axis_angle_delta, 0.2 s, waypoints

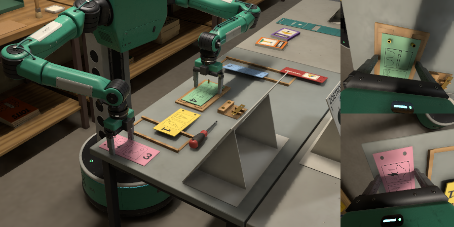R 519 -476 13, 1 1 -100, -17 99 1, 94. L 498 35 27, 1 0 -100, 99 13 1, 107. Base. Camera 1470 -1242 897, -58 62 -53, 73 68 0

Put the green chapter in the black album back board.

right position: 0.0 0.0 0.2; rotation: 0.56 0.79 -0.25 0.1; gripper: 9.0
left position: 0.0 -0.1 0.2
base: 0.0 0.0 0.0
